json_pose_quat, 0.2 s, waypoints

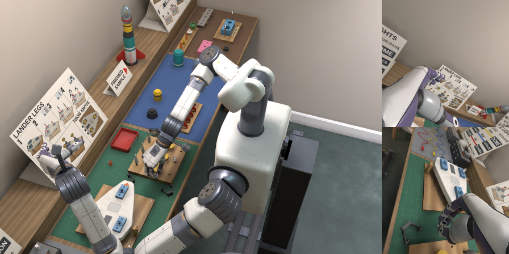R 411 -80 925, 0 -1 -100, 47 88 -1, 5, tips 15 35 124, 24 56 126, 6 55 125, -10 42 56, -22 42 51. L 565 223 1358, 21 -94 -26, -93 -27 26, 96, tips 15 12 123, 21 -106 124, 4 -106 125, -13 -107 122, -28 -104 102. Camera -85 924 2364, 23 -65 -72, -94 -34 1
{"right": {"position": [0.411, -0.080, 0.925], "rotation": [0.000, -0.240, -0.971, 0.003], "gripper": 0.005, "thumb": [0.015, 0.035, 0.124], "index": [0.024, 0.056, 0.126], "middle": [0.006, 0.055, 0.125], "ring": [-0.010, 0.042, 0.056], "little": [-0.022, 0.042, 0.051]}, "left": {"position": [0.565, 0.223, 1.358], "rotation": [0.442, 0.679, -0.410, 0.419], "gripper": 0.096, "thumb": [0.015, 0.012, 0.123], "index": [0.021, -0.106, 0.124], "middle": [0.004, -0.106, 0.125], "ring": [-0.013, -0.107, 0.122], "little": [-0.028, -0.104, 0.102]}}

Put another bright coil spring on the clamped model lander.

{"right": {"position": [0.421, -0.024, 0.933], "rotation": [-0.002, -0.245, -0.970, -0.002], "gripper": 0.000, "thumb": [0.017, 0.046, 0.120], "index": [0.023, 0.050, 0.123], "middle": [0.006, 0.050, 0.123], "little": [-0.021, 0.041, 0.052]}}
